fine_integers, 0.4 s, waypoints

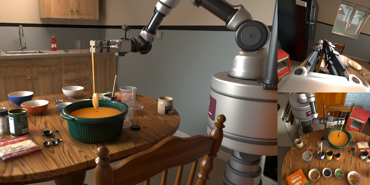R 667 17 406, 67 75 -1, 75 -67 0, 15. Camera 292 1090 483, 16 -96 -24, -98 -17 2
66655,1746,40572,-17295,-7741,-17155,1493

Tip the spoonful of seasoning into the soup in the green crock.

61245,-4249,38925,-14221,-6411,-19122,0
